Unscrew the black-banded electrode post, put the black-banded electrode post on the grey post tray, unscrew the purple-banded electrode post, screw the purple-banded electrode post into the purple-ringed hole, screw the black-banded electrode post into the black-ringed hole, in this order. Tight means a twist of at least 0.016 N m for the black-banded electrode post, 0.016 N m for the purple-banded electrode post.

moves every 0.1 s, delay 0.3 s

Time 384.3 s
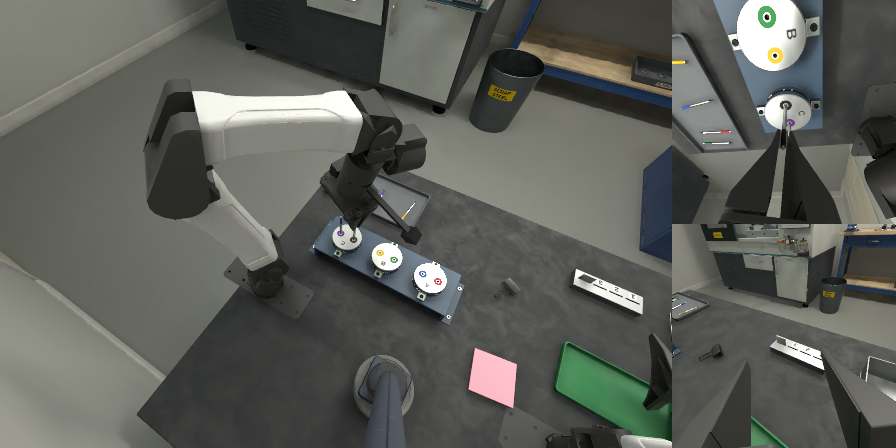C556 R637628284495528596599492508075 L510633336484596522419500442010

hold
hold
L500500500500512500504
L500500502500535501500
L500500503500554501500
L501500503499562501500
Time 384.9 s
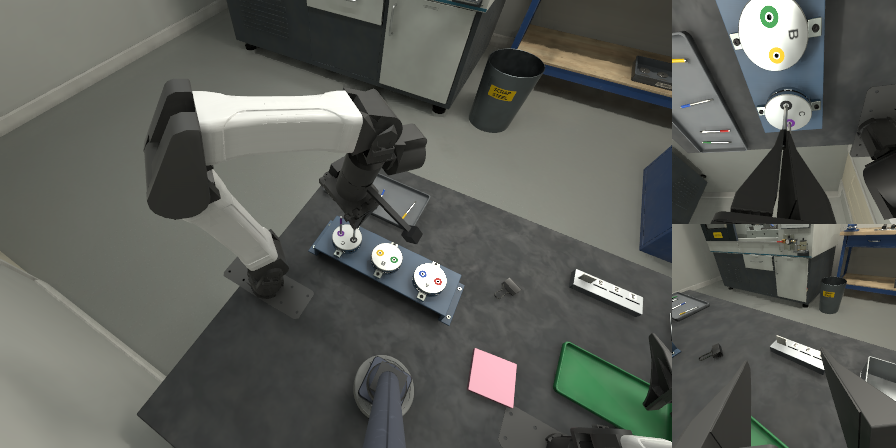C556 R637628284495528596599492508075 L510633336484596523418500443004

L502500502499563501500
L502500502500564501500
L503500502501565501500
L504500501501564501504
L504500501500564501500
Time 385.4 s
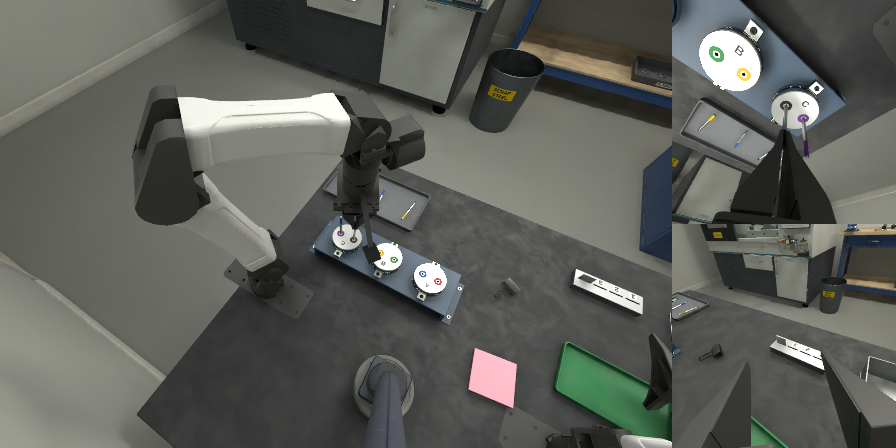C556 R637628284495528596599492508075 L510633337506596526404498527004

L503500501500563500500
L503500500500564500500
L503500499500564500500
L503500499500564500500
L503500498500565500500
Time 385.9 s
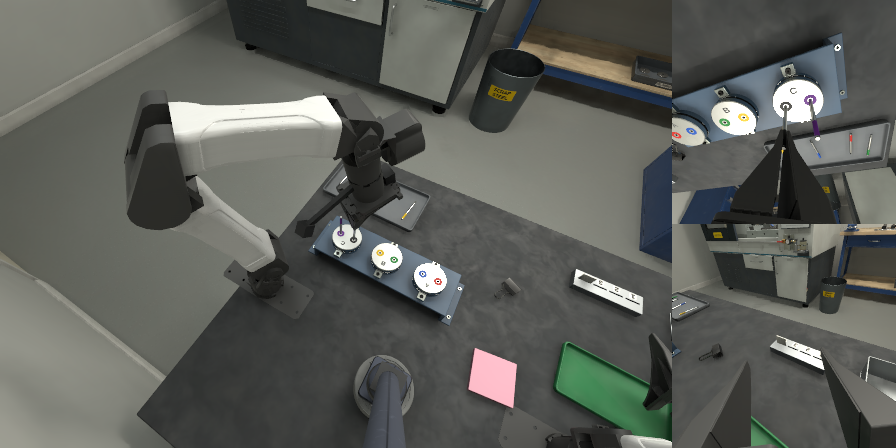C556 R637628284495528596599492508075 L511633337524597508477497597004

L502500498499564500500
L501500497499565500500
L500500497499565500500
L499500497499565500500
L499500497499552501500
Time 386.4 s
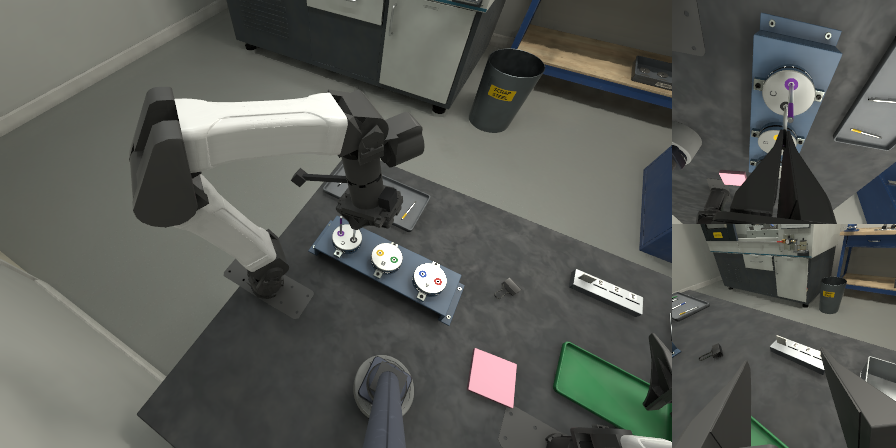C556 R637628284495528596599492508075 L512633336518597484573498569004

L500500497499529501500
hold
hold
L500500500499500499510
hold
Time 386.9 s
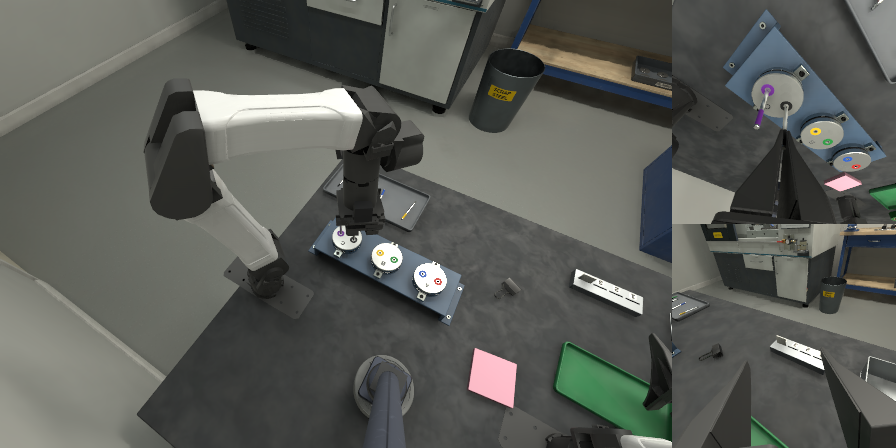C556 R637628284495528596599492508075 L511633335500597476600499497004

hold
hold
L501500499500497500500
L502500499500477500500
L502500500500454499500
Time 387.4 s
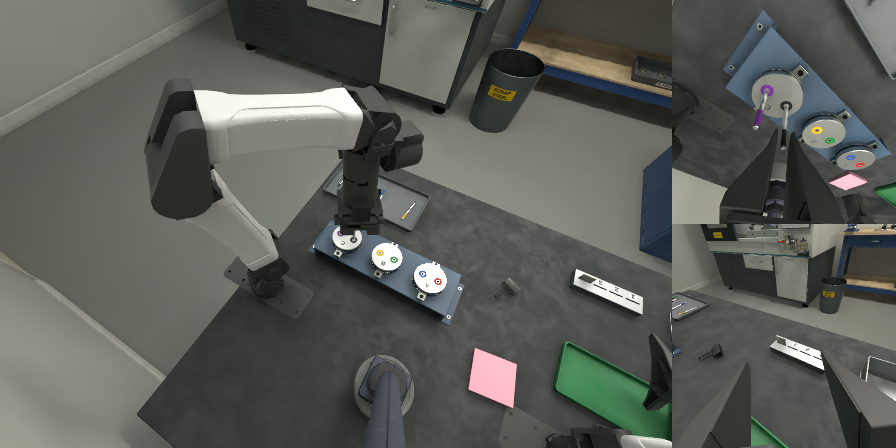C556 R637628284495528596599492508075 L511633335500597475600499497014

L502500501500440498500
L502500501500437498500
L502500501500437498500
L502500501500437499500
L501500501500436499500
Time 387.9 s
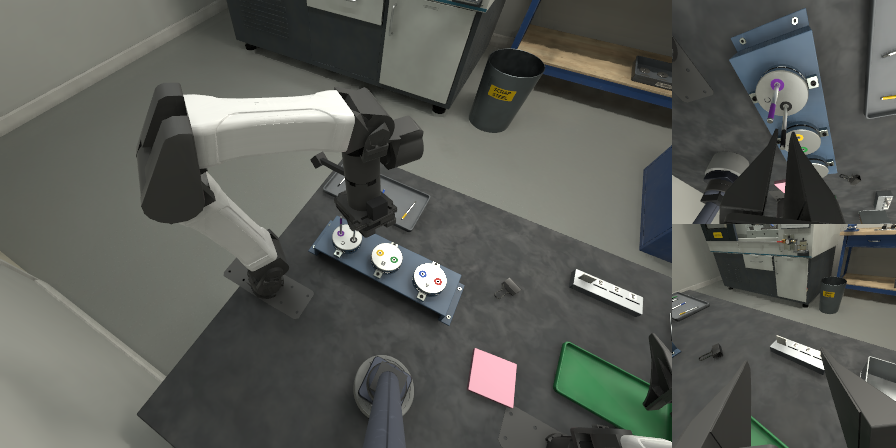C556 R637628284495528596599492508075 L512633336519597484572497570014

L500499502500436498500
L499499502500436498500
L499500502500436498500
L499500502501436499500
L499500501501436499500
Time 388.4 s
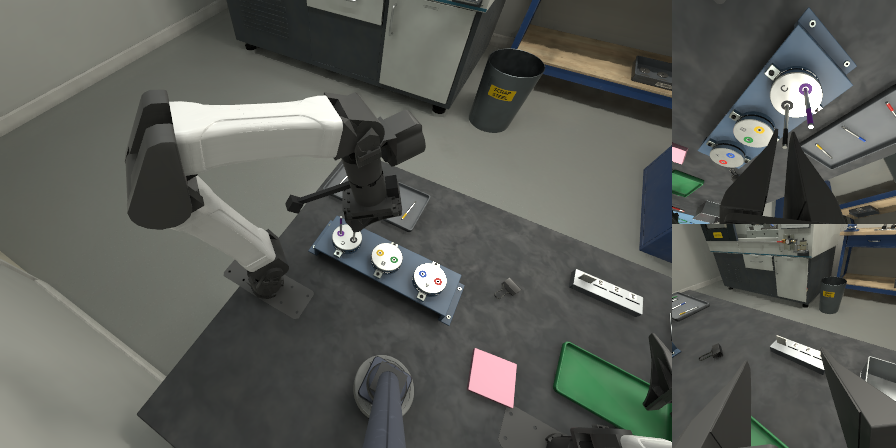C556 R637628284495528596599492508075 L512633336525597506485497599014

L498500501501437499500
L497500500501436499500
L497500500501437499500
L498500500501437499500
L499500499501436499500
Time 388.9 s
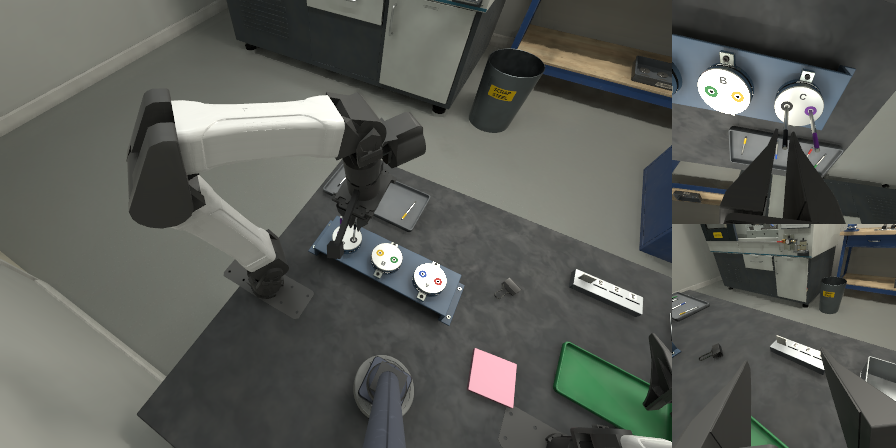C556 R637628284495528596599492508075 L511633336508596526407498536014

L499500499501440499496
L499499500501459500500
L499499501501481500497
hold
L500500500500499500497
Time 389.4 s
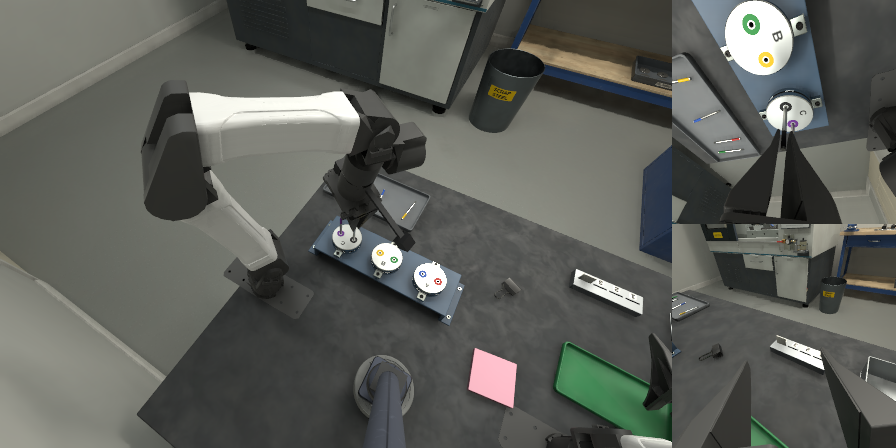C556 R637628284495528596599492508075 L510633336484596523417500444005

hold
L500500500500503500500
L500500502500523500504
L500500503500545501500
L501500502500559501500
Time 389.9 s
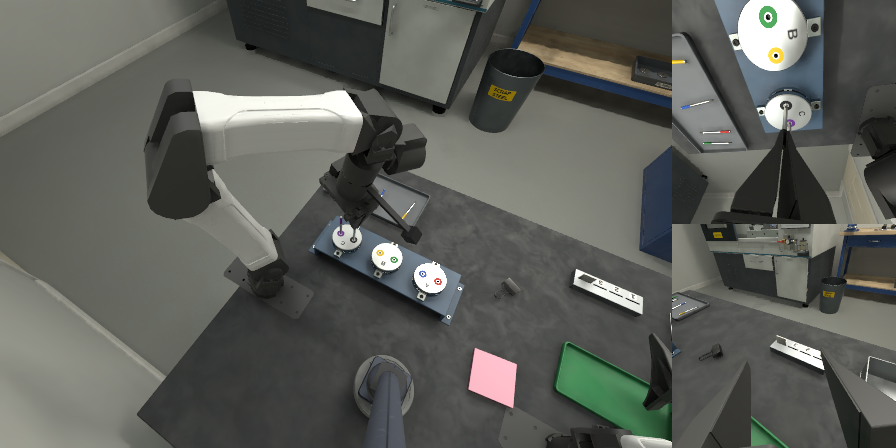C556 R637628284495528596599492508075 L510633336484596523417500443004

L502500502500564501500
L502500502500564501500
L503500502500564501500
L503500501500564501500
L504500501500563501500
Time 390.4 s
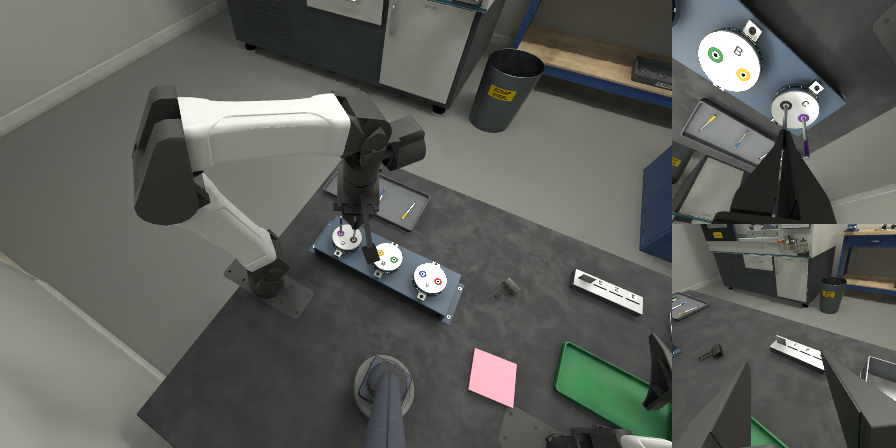C556 R637628284495528596599492508075 L510633337506596527404498528004

L504500500500564501500
L503500500500565500500
L503500500500564500500
L503500499500564500500
L503500498500565500500
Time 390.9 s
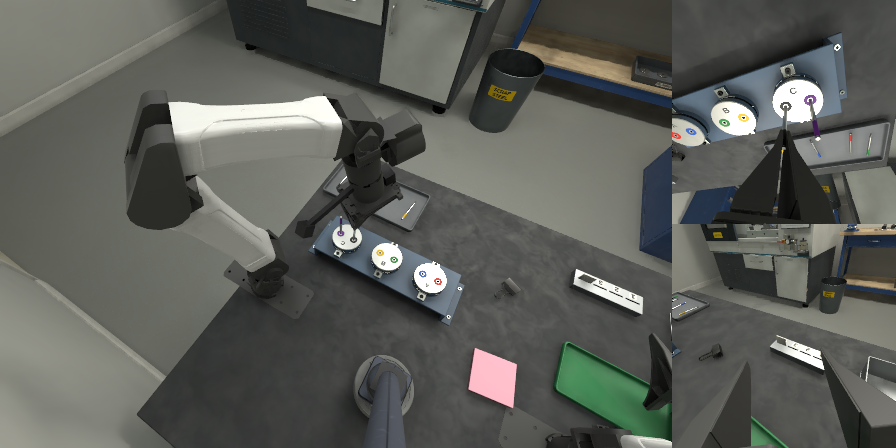C556 R637628284495528596599492508075 L511633337524597509477497597004

L502500498499564500500
L502500497499564500500
L501500497499564500500
L500500497499565500500
L499500497499561501500
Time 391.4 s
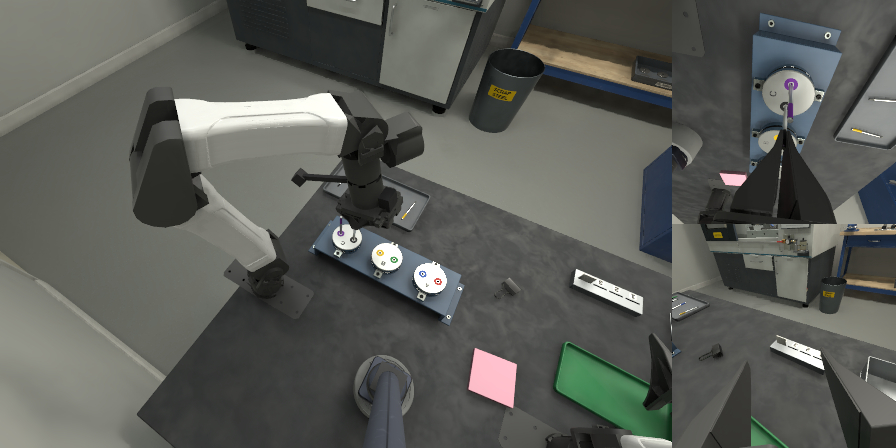C556 R637628284495528596599492508075 L512633336518597484573498569004

L499500497499542501500
hold
hold
hold
L501500499499500500510
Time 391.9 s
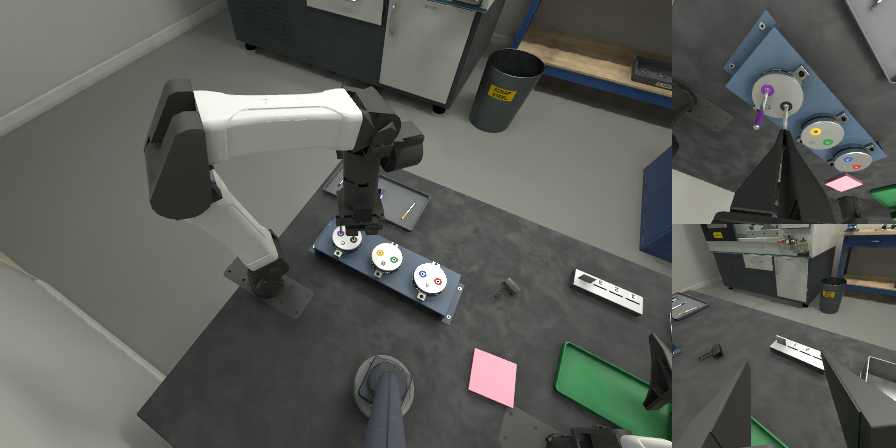C556 R637628284495528596599492508075 L511633335500597476600499497004

hold
hold
hold
L501499500500488499500
L502499500500465499500
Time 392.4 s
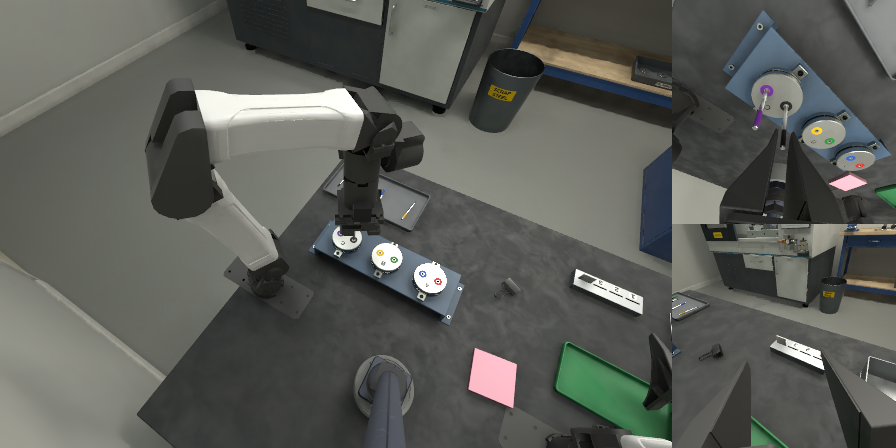C556 R637628284495528596599492508075 L511634335500597475600499497014

L502500500500446498500
L502500500499438498500
L502500500499437498500
L502500501500436499500
L501500502500436499500
L500500502500436498500
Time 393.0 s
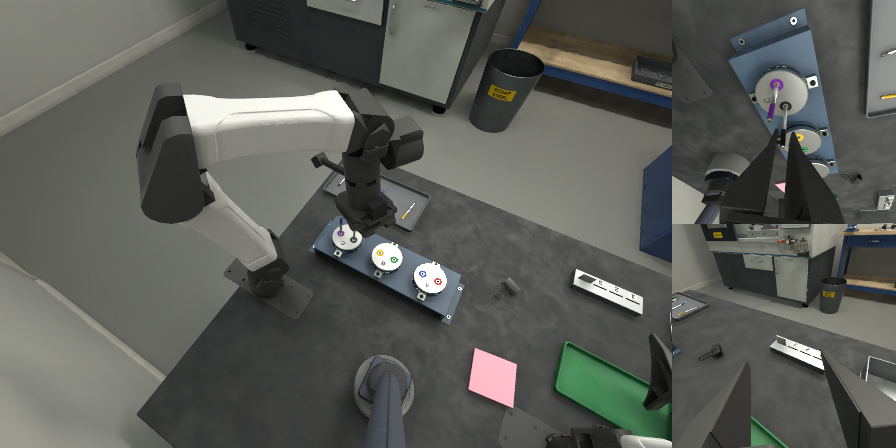C556 R637628284495528596599492508075 L512633336517597482579497561014

L500500502500436498500
L500500502500436498500
L499500502501436499500
L498500501501437499500
L498500501501436499500
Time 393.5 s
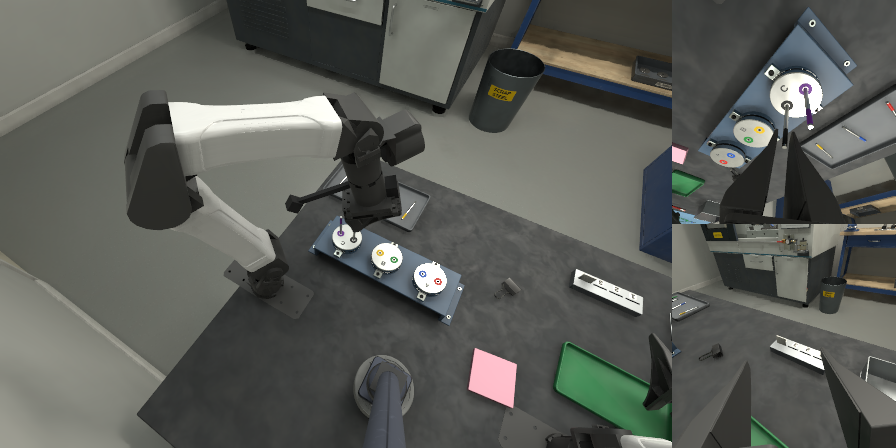C556 R637628284495528596599492508075 L512633336525597506486497599014

L498499500501435499500
L497499500501435499500
L497500500501437499500
L498500500501437499500
L499500499501437499500
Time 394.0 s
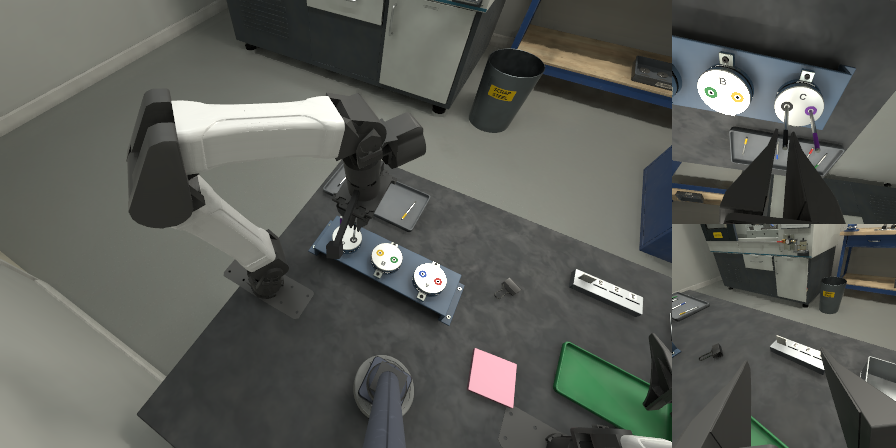C556 R637628284495528596599492508075 L511633336508596526407498537014

L499500499501449499496
L499500500501470500500
L499500501500489500496
hold
hold
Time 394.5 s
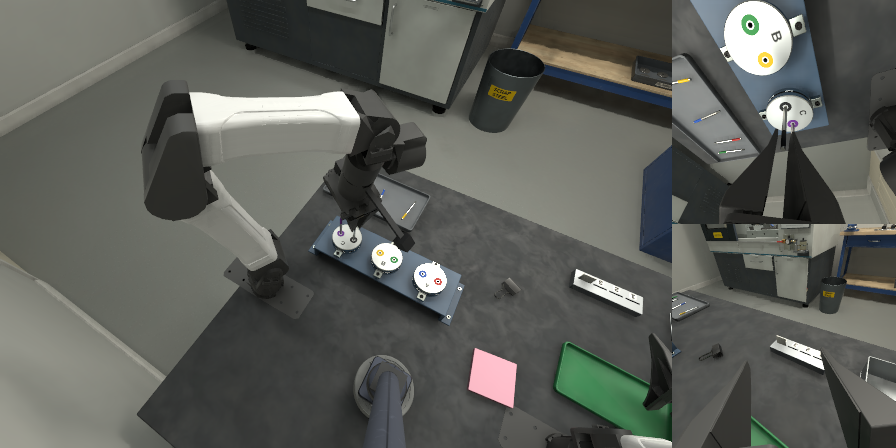C556 R637628284495528596599492508075 L510633336485596523415500447014

L500499499
L500499499500500500497
hold
L500500500500500500497
hold
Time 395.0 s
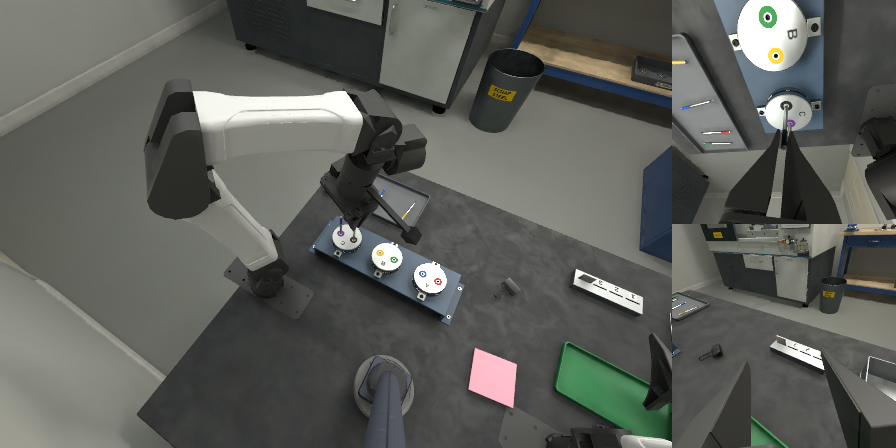C556 R637628284495528596599492508075 L510633336484596523418500443005

L500500500500512500500
L500500502500535500500
L501500503500553501500
L501500502500562501504
L502500502500563501500
